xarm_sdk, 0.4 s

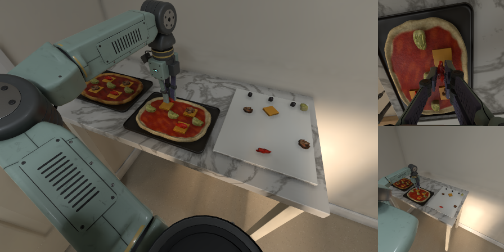R 690 200 69, -1 -1 -100, 95 -31 0, 13. Base. Head 13 47. Camera 234 18 437, 66 15 -73, 23 -97 0
arm.set_servo_cartesian([690.2, 200.4, 69.4, -179.8, 0.6, 72.1])
arm.set_gripper_position(92)
base.move(0.0, 0.0, 0.0)
head.move(13.1, 47.1)

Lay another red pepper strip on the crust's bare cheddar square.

arm.set_servo_cartesian([698.5, 215.9, 57.8, -180.0, -0.1, 82.2])
arm.set_gripper_position(76)
base.move(-0.1, 0.1, 0.0)
